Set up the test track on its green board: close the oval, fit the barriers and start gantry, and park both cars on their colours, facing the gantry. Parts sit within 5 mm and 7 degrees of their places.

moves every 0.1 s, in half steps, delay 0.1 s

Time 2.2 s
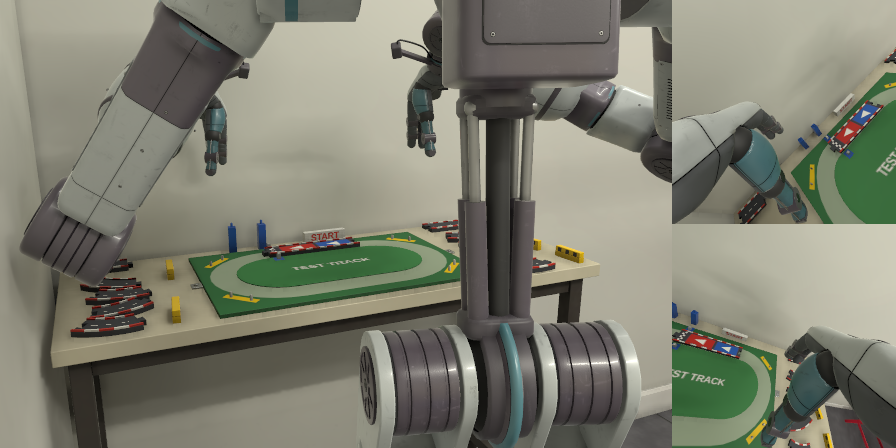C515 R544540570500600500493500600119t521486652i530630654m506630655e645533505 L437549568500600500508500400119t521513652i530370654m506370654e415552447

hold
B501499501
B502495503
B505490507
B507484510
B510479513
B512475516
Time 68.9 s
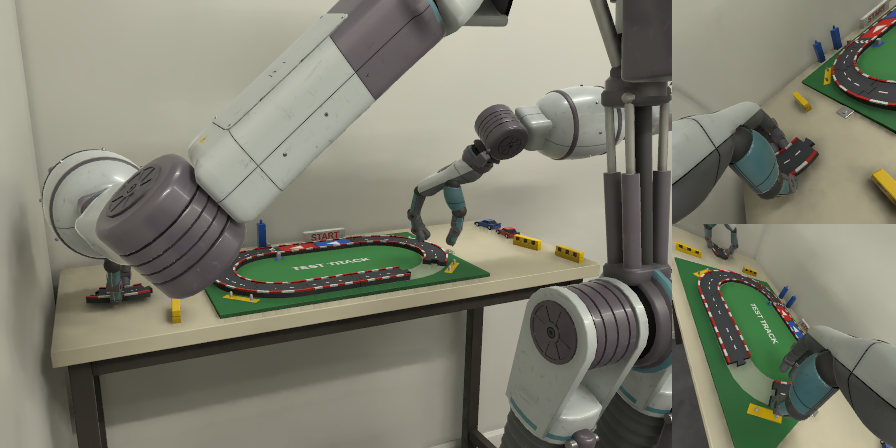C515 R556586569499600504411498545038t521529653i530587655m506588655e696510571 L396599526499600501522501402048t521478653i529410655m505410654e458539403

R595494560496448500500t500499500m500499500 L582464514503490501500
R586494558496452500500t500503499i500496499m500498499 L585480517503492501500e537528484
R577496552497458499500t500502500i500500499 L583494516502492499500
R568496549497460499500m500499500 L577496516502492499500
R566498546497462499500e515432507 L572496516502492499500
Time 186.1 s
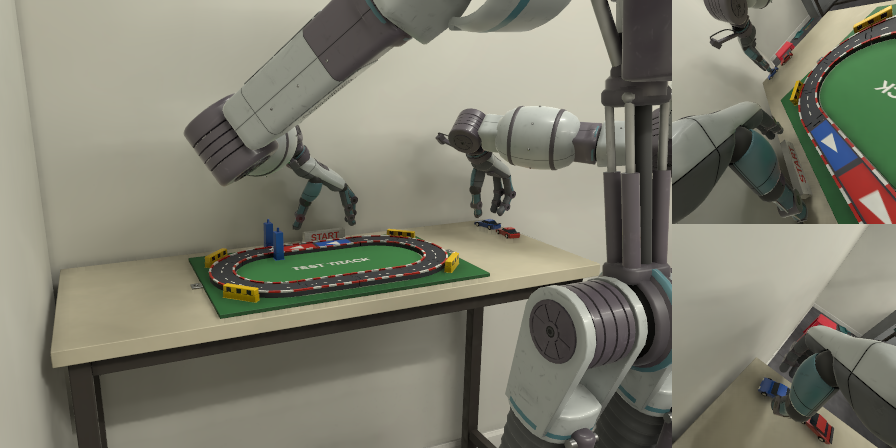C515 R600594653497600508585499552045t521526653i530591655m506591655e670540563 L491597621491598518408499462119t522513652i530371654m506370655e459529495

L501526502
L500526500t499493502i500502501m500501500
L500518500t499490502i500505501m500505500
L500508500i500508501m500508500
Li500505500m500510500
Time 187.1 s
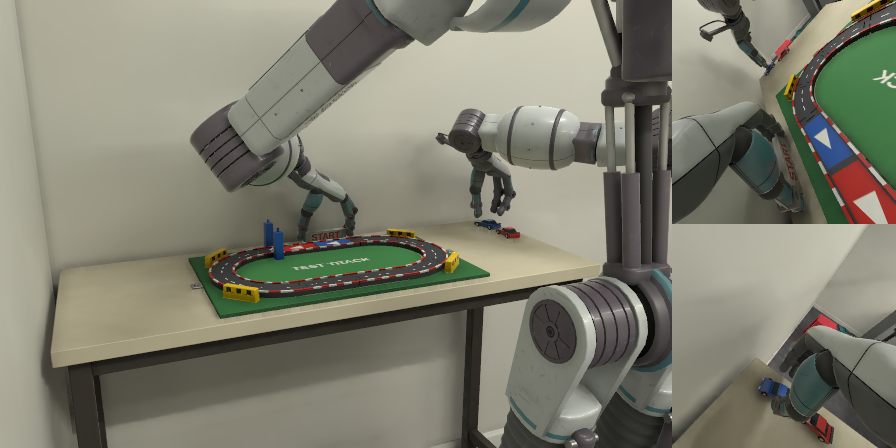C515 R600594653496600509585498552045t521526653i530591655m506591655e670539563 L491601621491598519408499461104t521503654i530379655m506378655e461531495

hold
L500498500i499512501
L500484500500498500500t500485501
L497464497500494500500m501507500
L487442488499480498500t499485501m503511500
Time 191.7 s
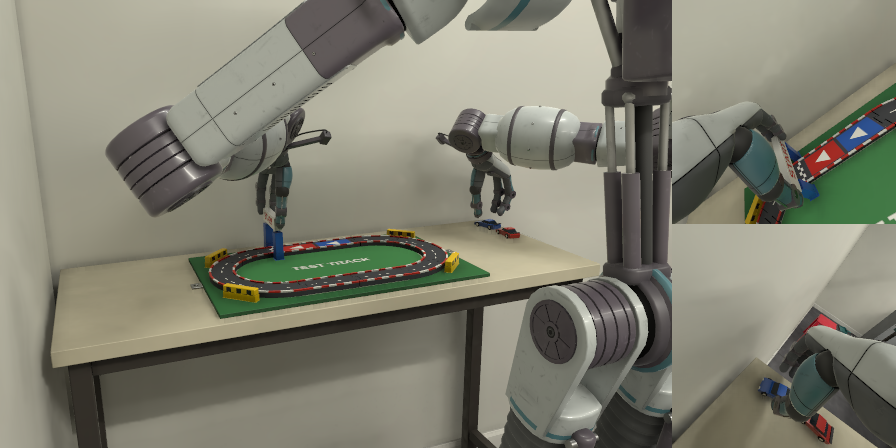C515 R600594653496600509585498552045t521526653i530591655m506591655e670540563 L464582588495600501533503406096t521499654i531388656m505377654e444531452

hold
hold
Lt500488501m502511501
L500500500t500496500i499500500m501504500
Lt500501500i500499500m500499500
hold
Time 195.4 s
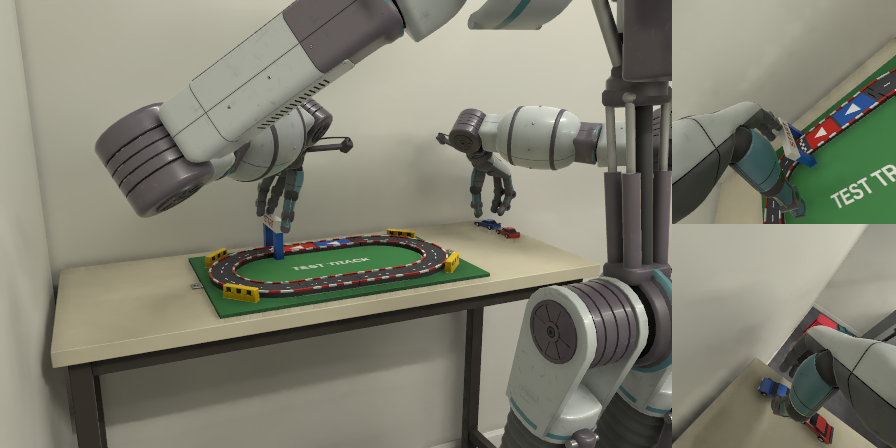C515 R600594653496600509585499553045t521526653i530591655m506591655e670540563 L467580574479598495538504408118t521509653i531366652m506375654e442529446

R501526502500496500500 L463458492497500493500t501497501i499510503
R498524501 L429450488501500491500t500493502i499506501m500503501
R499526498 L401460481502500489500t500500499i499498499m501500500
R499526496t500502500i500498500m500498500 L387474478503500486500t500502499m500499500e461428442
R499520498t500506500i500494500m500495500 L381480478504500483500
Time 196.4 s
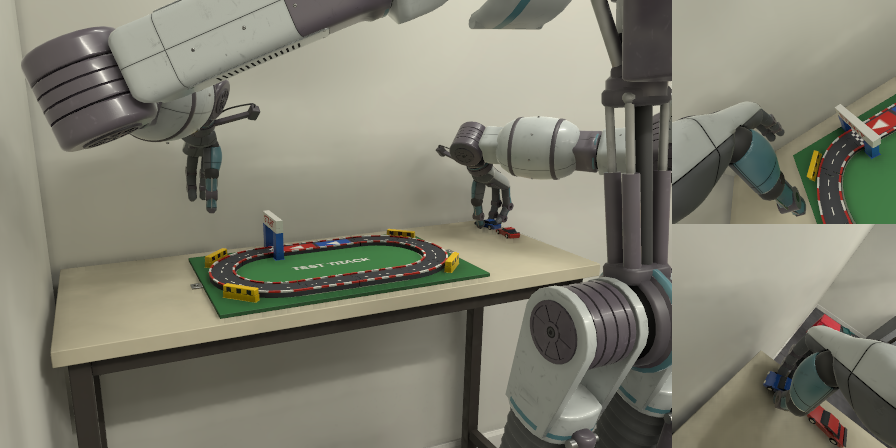C515 R600601653496600509584498555026t521535654i530581655m506580655e670542562 L426569567499600500538500407111t521508653i530377655m506376655e430505428

Rt501505498i500494498m500500499 L489522498
R500502500t501511497i500492498m500499499 L498510501500500500500
R499488498500500500500m500498499 L501500502
R494468496500498500500t501511497i500492498m500497499e505488509
R472452487500490500500e504484511
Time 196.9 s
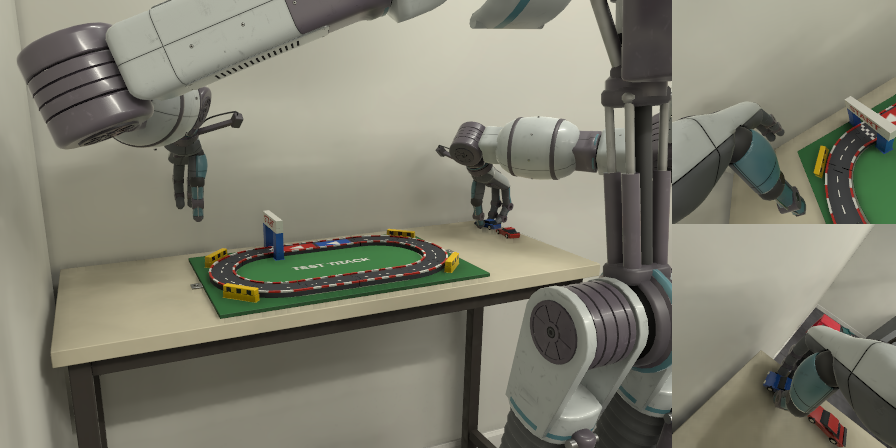C515 R600600653497600508584498555025t521535653i530580655m506581654e670541562 L423572566499600500538500407111t521508653i530377655m506376655e430505427

R448448475499480498500e496486512
R423464460497470499500t501510498e486494507
R409476457497466499500e479500508
R402488454497464499500e472502506
R401494452497462499500e470504505
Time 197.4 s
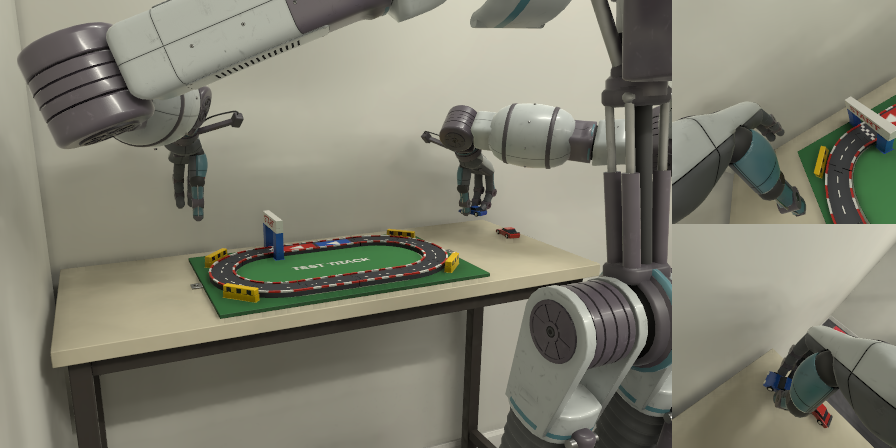C515 R583590645496600507570498572025t521535653i530580655m506581654e666539565 L423572566499600500538501407111t521508653i530377655m506376655e431505427

R400492454500462500500e468502506
R402492454500462500500e468500506
R401496452498462501500e466502506
R401492452498462501500e464500507
R401492452498462501500e462500506
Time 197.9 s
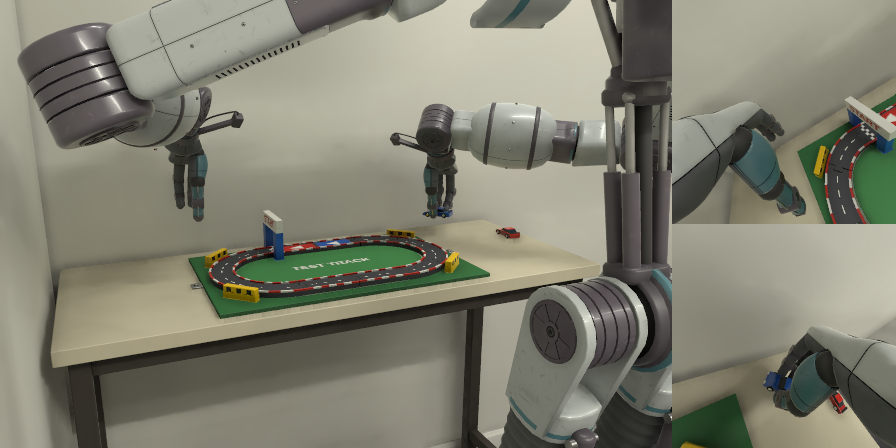C515 R558588633495600505542498591025t521535653i530580655m506581654e657540566 L423572566499600500538500407111t521508653i530377655m506376655e431505428

R401492452499462503500e460500507
R402492454499462503500e460498507
R403494451499462503500e457498505
R402490454499462503500e453496507
R402490454499462503500e452494507
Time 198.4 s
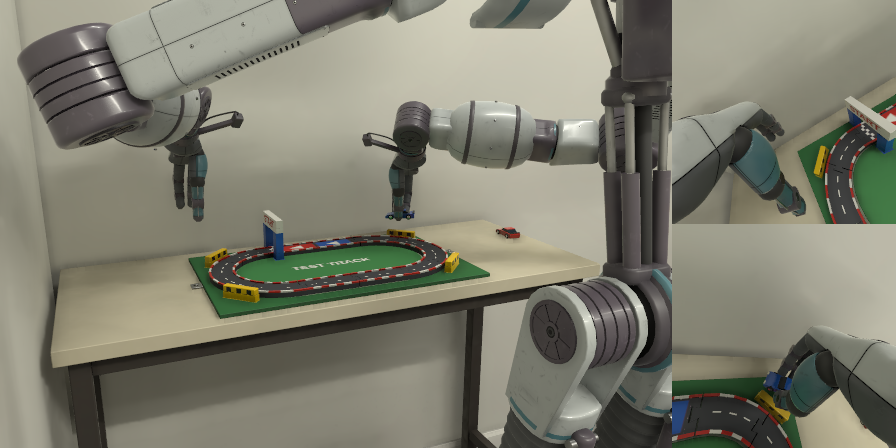C515 R532586621493600502510498599025t521535653i530580655m506581654e646539568 L423572566499600500538500407111t521508653i530377655m506376655e431505428

R401494452499462503500e451496506
R402494454501462502500e448494504
R404496455501464504500e448494503
R409504455500466504500e451494499
R425518464499470503500
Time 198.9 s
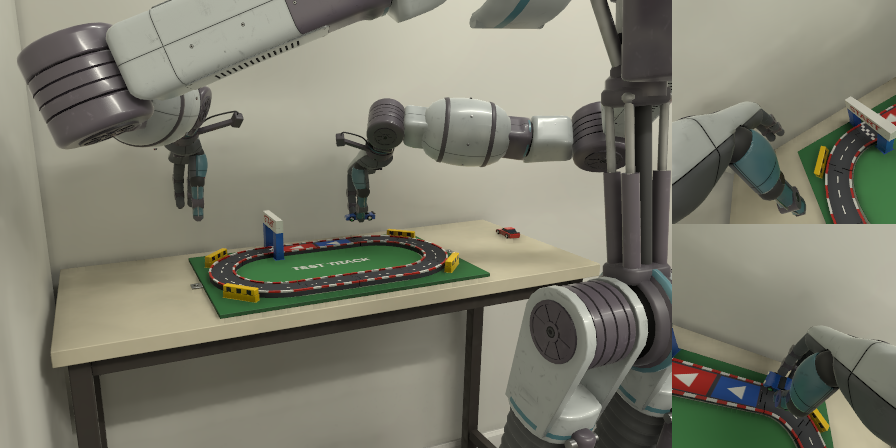C515 R507585609492600500478498597025t521535653i530580655m506581654e632537569 L423572566499600500538500407111t521508653i530377655m506376655e431505428

R441530473499476503500
R467538485
R489536493499496503500
R500522500
hold
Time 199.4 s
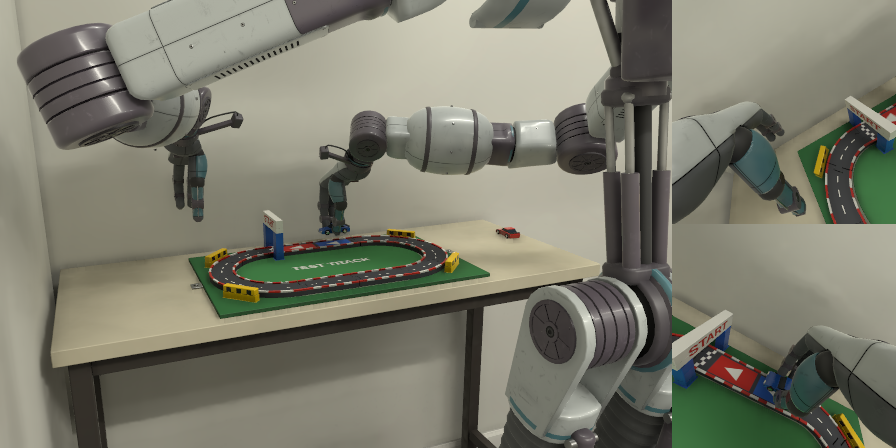C515 R497592604492600498464499593025t521535653i530580655m506581654e627539567 L423572566499600500538500407111t521508653i530377655m506376655e431505428

hold
hold
hold
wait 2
R499508498505500496500
R499516496508500493500
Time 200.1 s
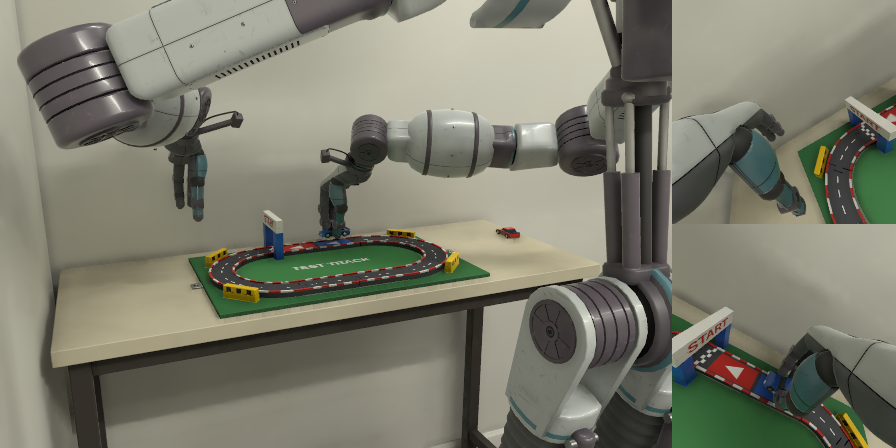C515 R497593604491600498464498593025t521535653i530580655m506581654e627539567 L423572566499600500538500407111t521508653i530377655m506376655e431505428

R498520494
R499518496503500497500t501508498i500494498
Rt500503500i500498500m500499500
R500502500t500499500i500501500m500501500
hold
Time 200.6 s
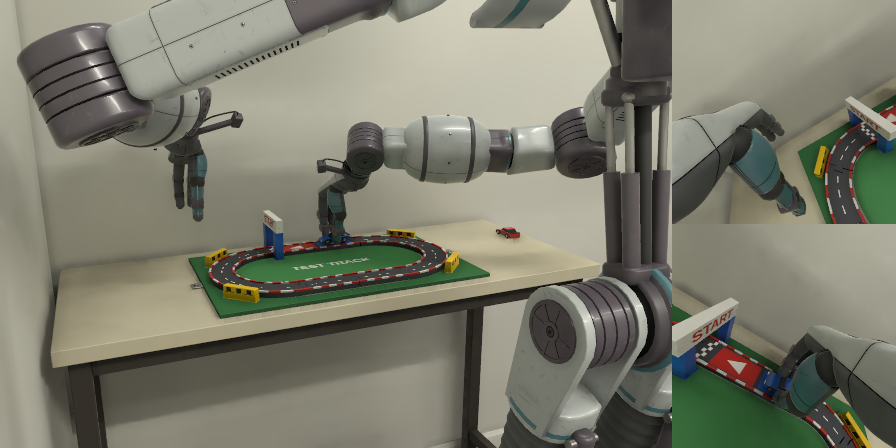C515 R497596604495600502464496593026t521535653i530580655m506581654e625540566 L423572566499600500538501407111t521508653i530377655m506376655e431505428

Rt500499500i500501500m500501500
Rt500498500m500501500
R500500500t500496500i500503500m500503500
R500484500t500492500i500508499m500506500e501492508
R504464500500502500500t500497500i500503499m500501500e503486514
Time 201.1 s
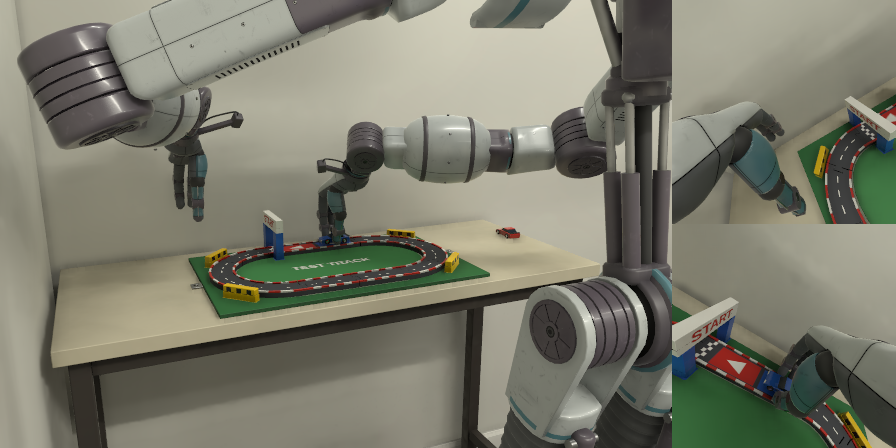C515 R497596603495600502464496593032t521532653i530584655m506584654e625540566 L423572566499600500538500407111t521508653i530377655m506376655e431505428

R522444507500510500500t500497500i500503500m500503500e514484516
R547442512500520500500t500496500i500504500m500504500e526488514
R576456521497532499500t500497500i500504500e541498506
R597476526497542499500e549508499
R609494528497548499500e553516493
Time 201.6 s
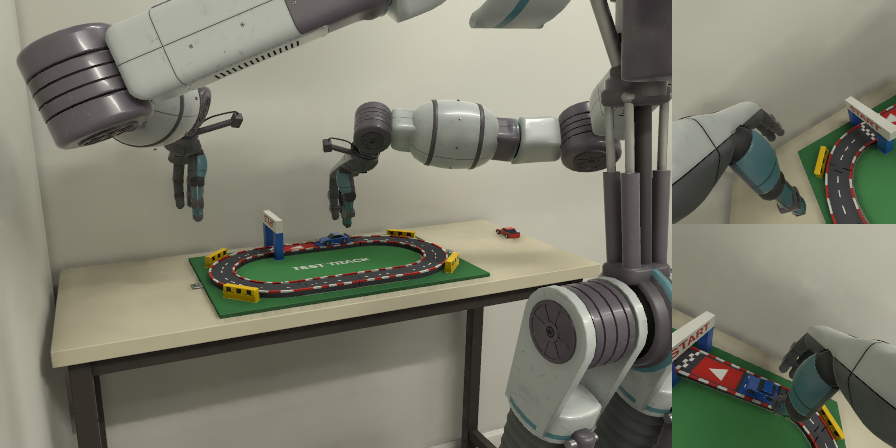C515 R508584606495600502480497598044t521526653i530591654m506590654e633538569 L423572566499600500538501407111t521508653i530377655m506376655e431505427

R609500528499548498500e552516491
R609502530499548496500e549514488
R609500530497548497500e547510489
R611502529497548497500e547510489
R610504527499548496500e544512488
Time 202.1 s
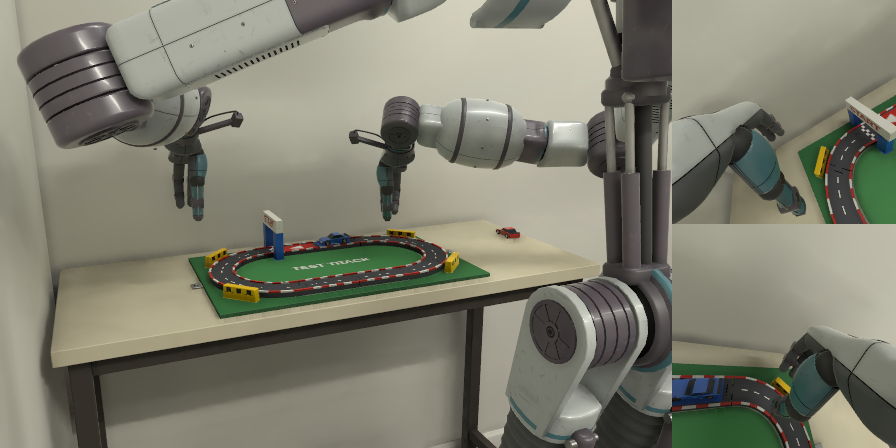C515 R535584613496600502521499598045t521526653i530591654m506590654e647542566 L423572566499600500538501407111t521508653i530377655m506376655e431505427

R610504527499548496500e542510486
R609500530499550496500e540508487
R610500531499550496500e540506487
R609504528499548496500e540508487
R597502526499542498500e543484507
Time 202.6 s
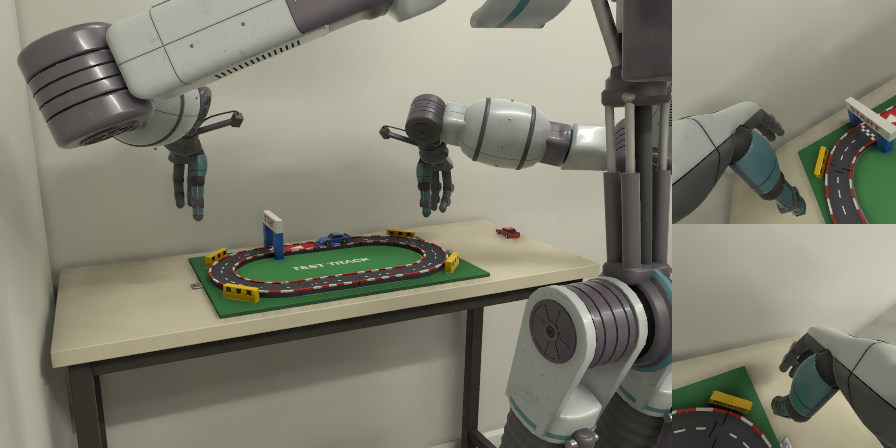C515 R563584620498600502559500580045t521526653i530591654m506590654e658544562 L423572566499600500538500407111t521508653i530377655m506376655e431505427

R583502522499536498500e553438544
R579498524499536498500e557404566
R593500527499540496500e559396561
R604504527499546496500e559410544
R609504530497548499500e555428528
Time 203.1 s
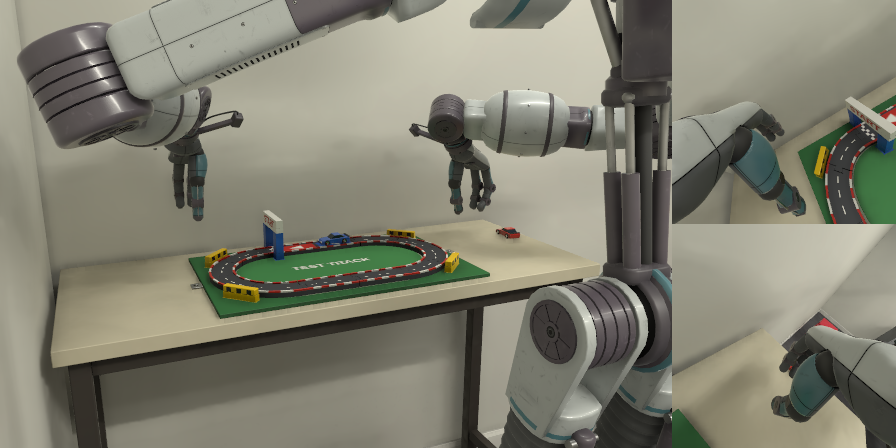C515 R586584626500600503583498556045t521526653i530591654m506590654e673525573 L423572566499600500538500407111t521508653i530377655m506376655e431505427

R603514525497544499500e549448516
R586526524497536499500e536468506
R562536517499526498500e521490499
R533538509499516498500e506506493
R513534501e498512494
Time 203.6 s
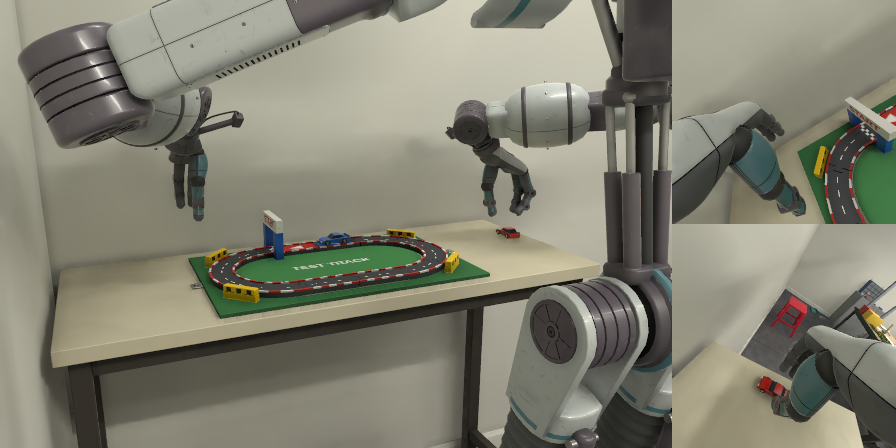C515 R607590631501600502596499527045t521526653i530591654m506590654e681518574 L424572566499600500538500407111t521508653i530377655m506376655e431505428

R502518499
R502508499500500500500
hold
hold
hold
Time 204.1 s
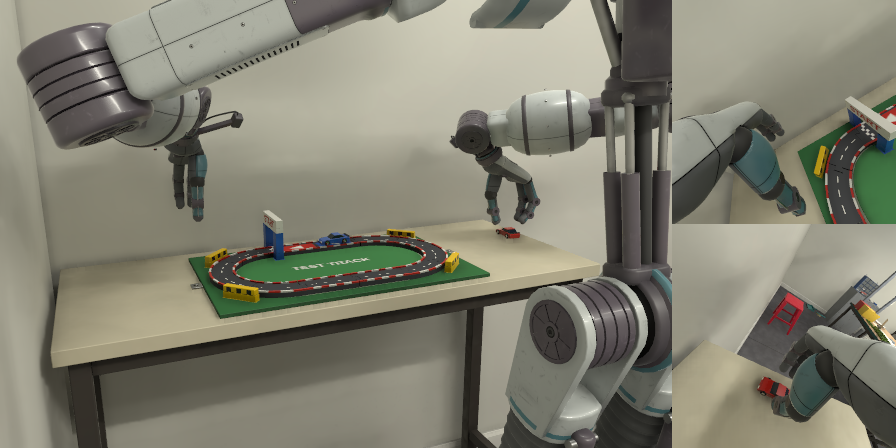C515 R608594631501600502597498526045t521526653i530591654m506590654e681519574 L423572566499600500538501407111t521508653i530377655m506376655e431505427

hold
R498500501
hold
hold
R500502500
R500510500
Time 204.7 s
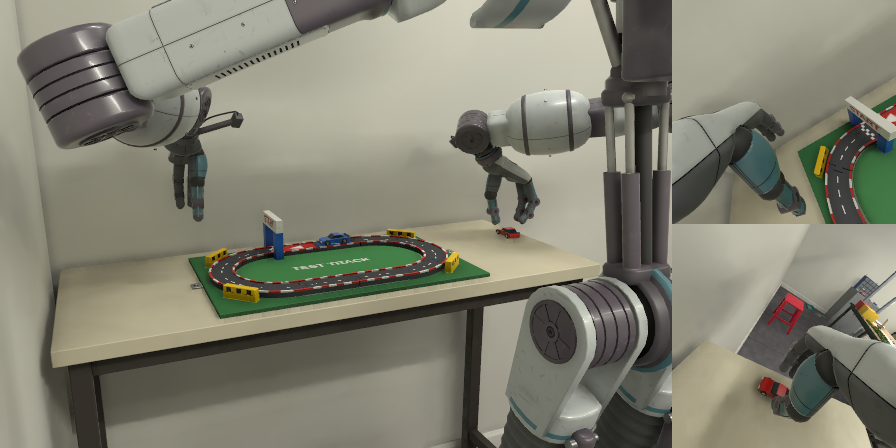C515 R608594632501600502597498526045t521526653i530591654m506590654e681519574 L423572566499600500538500407111t521508653i530377655m506376655e431505427

R500520500
R502528499
R500530500
R499528498
R499524498t501502500i500499500m500499500
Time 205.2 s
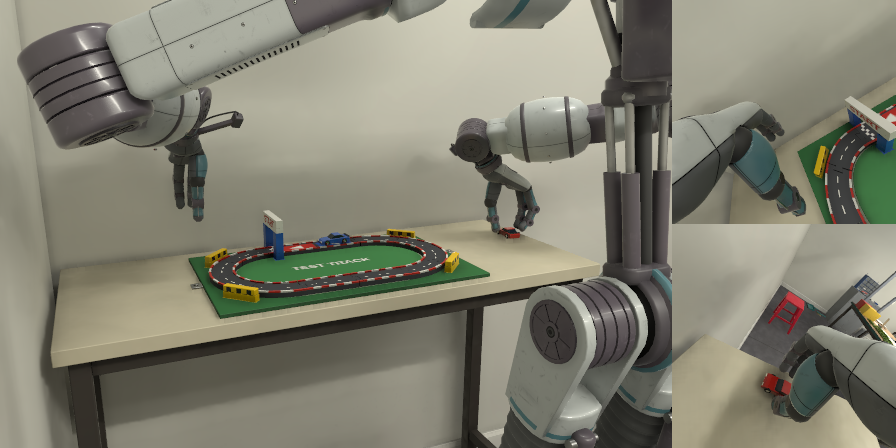C515 R608600632501600502597498526045t521526653i530591654m506590654e679522573 L423572566499600500538500407111t521508653i530377655m506376655e431505427

R500516500t501505500i500496500m500495500
Rt500508500i500492500m500492500
Rt500510500i500490500m500490500
R503506501t500510500i500489500m500490500
Rt500510500i500496500m500495500
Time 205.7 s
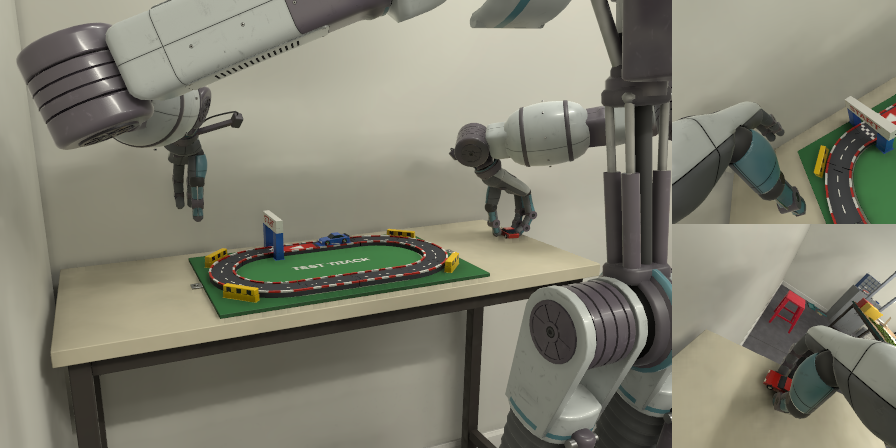C515 R607601631501600502597499526027t521533653i530580655m506580655e679523573 L423572566499600500538500407111t521508653i530377655m506376655e431505427

Rt501500500i500500499m500501500
Rt501504498i500498499m500500499
R503504501t501509497i500494498m500497498
R502488499t501512497i500493498
R496470500499498498500m500497499e502484510
